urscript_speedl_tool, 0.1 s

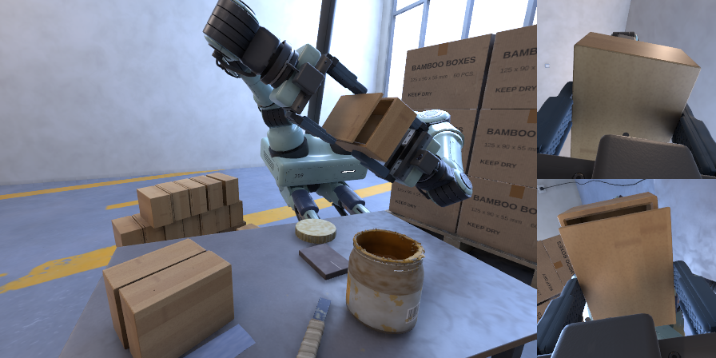R 129 9 470, 81 54 22, -53 84 -13, 87. L 192 42 471, -81 -54 -21, 53 -84 13, 90. Camera 292, 0 26 97, 100 1 0

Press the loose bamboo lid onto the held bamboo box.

speedl(in_tool([0.002, 0.000, 0.035, 0.00, 0.00, 0.00]), a=5) # right
rq_move(46) # right
speedl(in_tool([0.000, 0.000, 0.000, 0.00, 0.00, 0.00]), a=5) # left
rq_move(39) # left
